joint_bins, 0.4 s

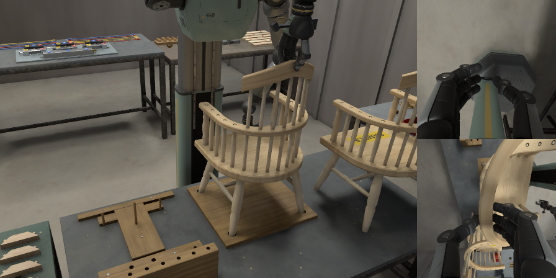R joints 127 -7 -121 74 -67 47 -14, 544 56 1239, -5 0 -100, -100 -6 5, 18, tips 0 -19 145, 23 18 146, 0 16 146, -23 18 146. L joints -10 29 -118 49 25 -24 -74, -140 296 534, 0 -2 -100, 100 1 0, 20, tips 0 20 145, 23 -18 146, 0 -18 146, -23 -18 146. Torso joints 877. Base. Camera 1446 -594 1566, -81 34 -48, 37 93 3

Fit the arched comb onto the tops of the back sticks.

128 128 128 128 128 128 128 46 128 117 131 128 136 130 128 135 130 128 136 130 128 128 128 128 128 128 128 41 128 128 128 128 128 128 128 128 128 128 128 128 128 128 128 128
